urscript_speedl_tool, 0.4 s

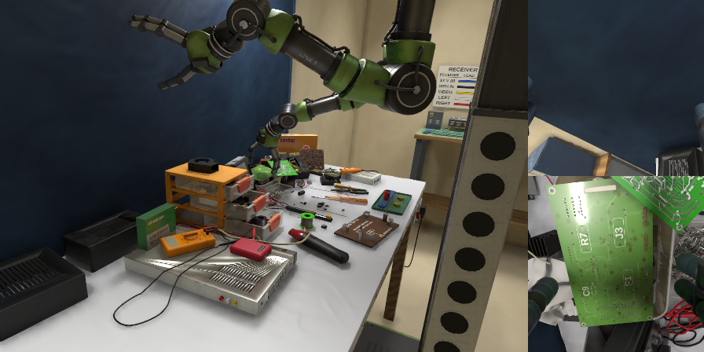R 7 366 1310, -14 98 11, 84 17 -51, 97, tips 0 -57 146, 12 56 147, -12 56 147. L -241 -20 763, -99 9 14, 15 83 53, 126, tips 0 75 145, 12 -74 147, -12 -74 147. Base. Camera 475, 1 30 95, 100 -3 0

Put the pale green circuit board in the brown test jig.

speedl(in_tool([-0.003, -0.004, 0.050, 0.00, 0.01, -0.01]), a=5) # right
rq_move(60) # right
set_thumb([0.000, 0.000, 0.000]) # right
set_index([0.000, 0.000, 0.000]) # right
set_middle([0.000, 0.000, 0.000]) # right
speedl(in_tool([0.000, 0.000, 0.000, 0.00, 0.00, 0.00]), a=5) # left
rq_move(0) # left
set_thumb([0.000, 0.000, 0.000]) # left
set_index([0.000, 0.000, 0.000]) # left
set_middle([0.000, 0.000, 0.000]) # left
set_base([0.000, 0.000, 0.000])
